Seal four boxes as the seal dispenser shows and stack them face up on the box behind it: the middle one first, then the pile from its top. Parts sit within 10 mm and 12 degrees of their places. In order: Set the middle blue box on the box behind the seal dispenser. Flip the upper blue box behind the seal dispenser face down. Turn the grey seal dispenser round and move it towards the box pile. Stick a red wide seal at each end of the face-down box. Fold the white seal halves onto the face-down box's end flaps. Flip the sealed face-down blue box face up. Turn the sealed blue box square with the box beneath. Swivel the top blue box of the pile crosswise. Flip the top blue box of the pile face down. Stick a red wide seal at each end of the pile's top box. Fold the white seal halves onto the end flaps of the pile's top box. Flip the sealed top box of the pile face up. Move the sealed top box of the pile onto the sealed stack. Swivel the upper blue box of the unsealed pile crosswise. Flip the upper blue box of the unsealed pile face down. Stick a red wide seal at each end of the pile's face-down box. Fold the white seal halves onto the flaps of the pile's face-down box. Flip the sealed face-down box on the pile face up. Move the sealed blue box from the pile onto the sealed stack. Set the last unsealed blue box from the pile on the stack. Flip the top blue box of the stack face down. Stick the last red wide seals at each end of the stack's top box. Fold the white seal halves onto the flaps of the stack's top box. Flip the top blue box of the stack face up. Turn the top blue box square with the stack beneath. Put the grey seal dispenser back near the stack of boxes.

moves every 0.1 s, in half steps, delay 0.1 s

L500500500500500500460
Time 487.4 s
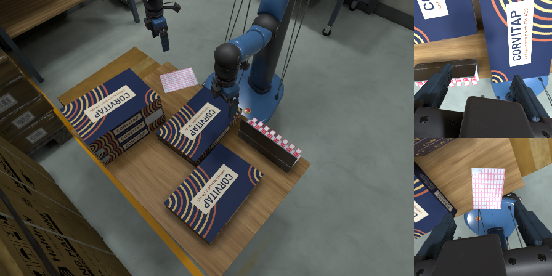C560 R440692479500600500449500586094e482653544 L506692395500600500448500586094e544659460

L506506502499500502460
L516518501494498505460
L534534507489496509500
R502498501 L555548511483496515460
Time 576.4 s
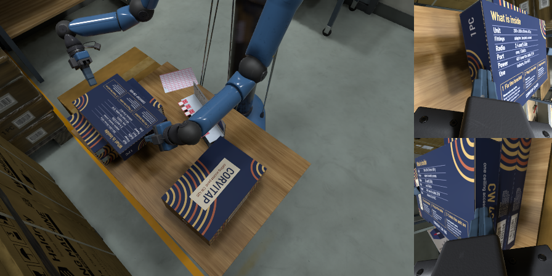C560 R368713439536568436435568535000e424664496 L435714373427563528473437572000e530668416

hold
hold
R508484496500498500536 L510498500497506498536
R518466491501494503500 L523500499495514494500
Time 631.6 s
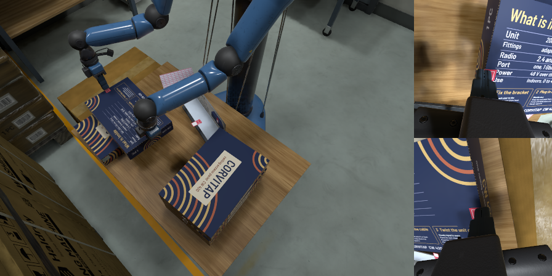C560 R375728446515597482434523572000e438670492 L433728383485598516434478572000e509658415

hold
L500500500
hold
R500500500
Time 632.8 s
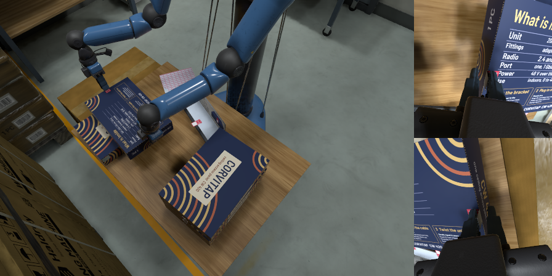C560 R373728448522594475437533570016e435669493 L434729381477594524436467570016e512659413

R486524517478500480500 L515524486522500520500
R499542502478500480500 L501542498522500520500
R507532493484500484500 L493532507516500516500
R510512490491500492500 L489512509509500508500
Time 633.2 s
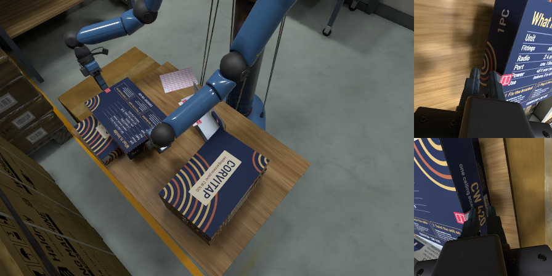C560 R372735449535585461443553563016e426665495 L436735380465585538443448563016e513657407

R507502493 L493502507505500503500
R503498499 L501498503
R494496508 L507496493
R487494515498500499500 L515494486499500502500
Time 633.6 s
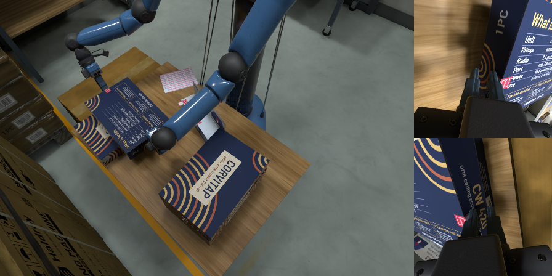C560 R372735449536584460443554562016e425665495 L435735380463584540444446562016e512656406

R488494514494500501500 L514494487494500508500
R495496507491500503500 L506496495491502516500
R498494503486500503500 L503496499489502524500
R499494502483498503500 L503496499486502527500
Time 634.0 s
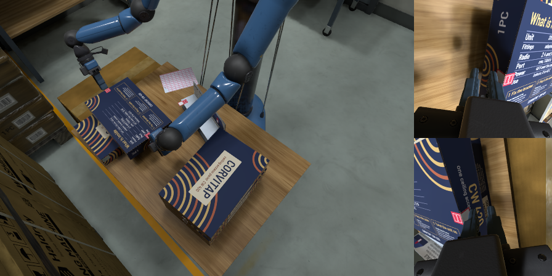C560 R371734451535581454443558558016e425665497 L437734378454581536450443566016e519662410

R501494503483498503500 L503496499485502529500
R501494503483500503500 L501494498485502529500
R499494502483500503500 L503494499485502529500
R498494503485498504500 L503494499485502529500
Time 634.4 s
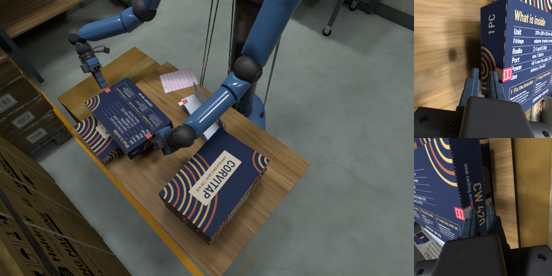C560 R370732452534575443440564549016e426666499 L438733378436572527466442574016e528668416

R499494502485498504500 L503494499487502525500
R500496500488500504500 L502494501491502520500
L500496500494502513500
R500498500497500501500
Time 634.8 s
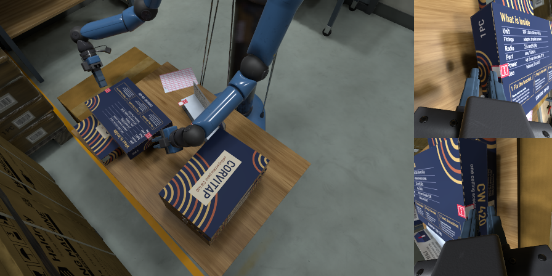C560 R370732452532572438439566544016e427666500 L438732378428565524474443578016e533670420

hold
hold
R502510497501500498484 L497508505502498501484
R508520491502498497500 L493518510
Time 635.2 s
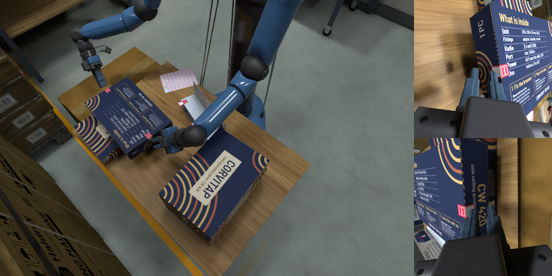C560 R370732452533571438439566544016e426666500 L438733378427565523474443578016e532670420

R516528484 L486526517
R518528481500500500500 L481528521
R518520481 L482520519
R516508484 L486508517
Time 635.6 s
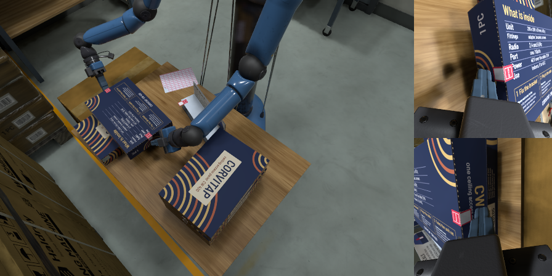C560 R374738447534571439439567544000e427666499 L434738382427564523474443578000e530669420

R512500489 L489500512
R508496491 L492496512
R508488491 L492488512
R510480492 L493478510
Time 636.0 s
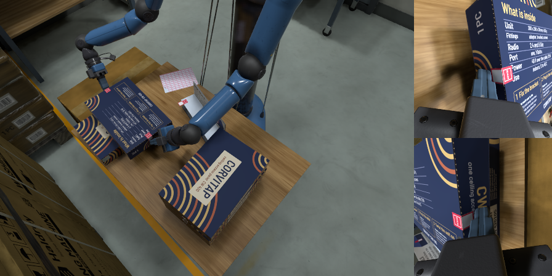C560 R374737447533572439439565545000e429667499 L433737383428565522473443578000e530670421

R510478492 L494476508
R510482492 L493478510503502502500
R510488492
hold
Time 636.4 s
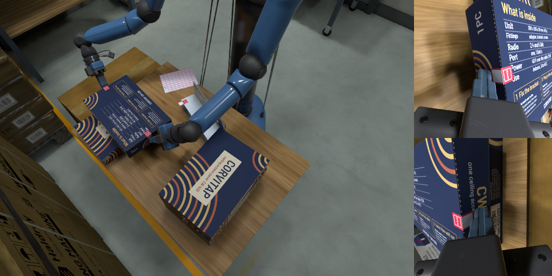C560 R375734447533573439439565545000e430668499 L433734383428565522473443578000e531670421

L494496508
hold
hold
R517488485497498491500 L499486502507504500500
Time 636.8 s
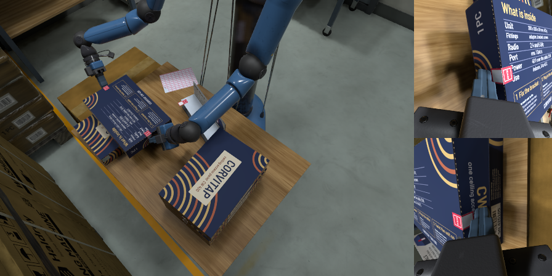C560 R374734447533572439439565545000e430668499 L433734383428565523473443578000e531670421

R524476475495496482500 L506474492514504497500
R529464464495496472500 L512460482522506493500
R536456459494496462500 L519454476527508492500
R537450457494496459500 L521448473530506492500
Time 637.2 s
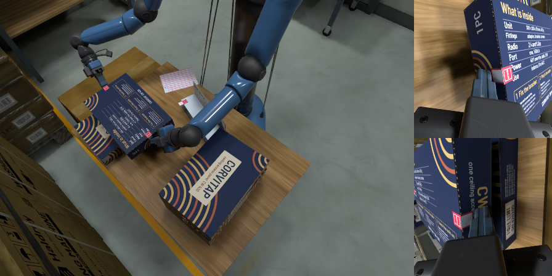C560 R380726441549562439455578543000e425665496 L438726377433565536471433569000e529668415

R538450456494498459500 L525446474530506492500
R538448456496498461500 L528446473530504492500
R538448458497498459500 L528446473530502492500
R538450458497500459500 L529448476532502493500
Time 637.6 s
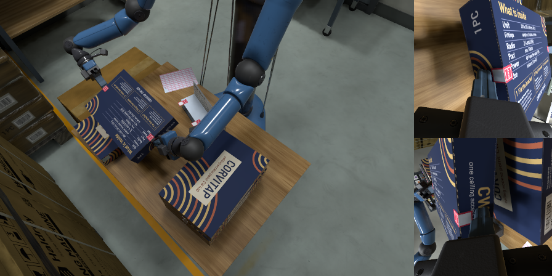C560 R385717433564547439476588541000e419661492 L444717370438562549467423555000e526662404

R537452460497502459500 L530452477532500493500
R536452459498504460500 L530454477532500493500
R534452461500504461500 L530454482533498491500
R533454462500504461500 L529454486533496491500
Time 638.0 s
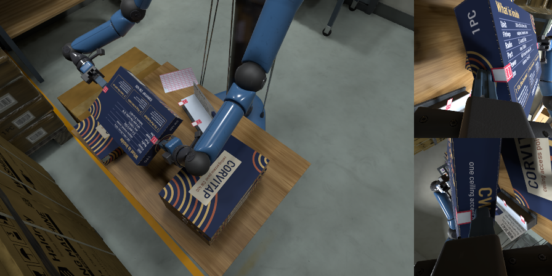C560 R392708425573527437503591542000e418659488 L451707364442553562461415536000e525656394

R531454466500506461500 L528458490533496491500
R528456470502506462500 L525460495533494491500
R524458475504506462500 L521460498533492491500
R521462480506508463500 L518462502535492492500
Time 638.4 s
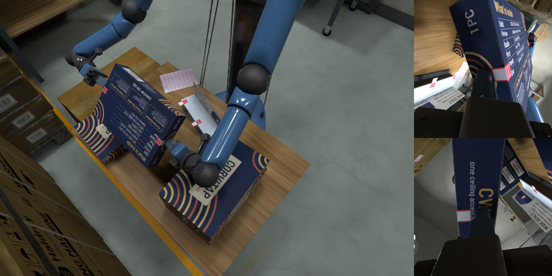C560 R396699420574507434530585544000e419660487 L458699361442541570453413513000e527652388

R517464485511508464500 L514464507536490491500
R511468491512508465500 L509466511536490491500
R508470496513508467500 L504468515536490491500
R507476500514508469500 L499470516536490491500
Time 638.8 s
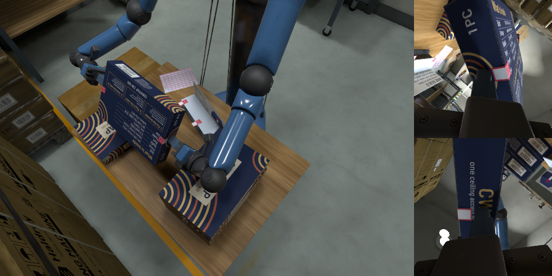C560 R398693418570495429553569548000e424663489 L461692361438527574447417486000e529651387

R505480503517510468500 L496474517536490491500
R504484505519510469500 L491478516536488491500
R504486508518510471500 L489482516537488489500
R505488511518510471500 L485484514535490488500
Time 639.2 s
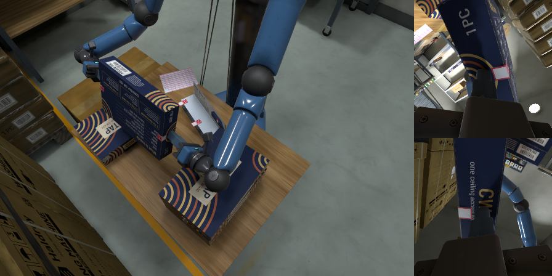C560 R397690420563491423570548552000e430667493 L460688363433513573442429460000e530653389

R505492513519510472500 L484486513533490487500
R504496515522512471500 L479490512533488487500
R506498516522512471500 L478494511533488484500
R505502518521512473500 L476498510533488484500
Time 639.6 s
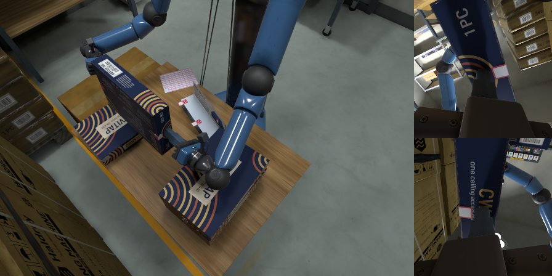C560 R397690424554492416583523551000e438671497 L456687364428503569440448439000e531655391

R506504519521512473500 L474502506531488483500
R508508520520512470500 L472506505530488482500
R507510522520512470500 L469508506529486479500
R507512522521514473500 L468512507529486479500
